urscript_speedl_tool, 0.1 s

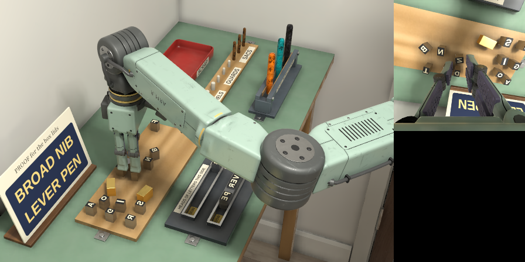R -122 821 956, 0 100 0, -20 0 -98, 24. Base. Camera 1685, 1 62 79, 100 -1 0

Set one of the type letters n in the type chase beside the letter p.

speedl(in_tool([0.008, -0.002, 0.050, 0.00, 0.02, 0.03]), a=5)
rq_move(203)
set_base([0.000, 0.000, 0.00])
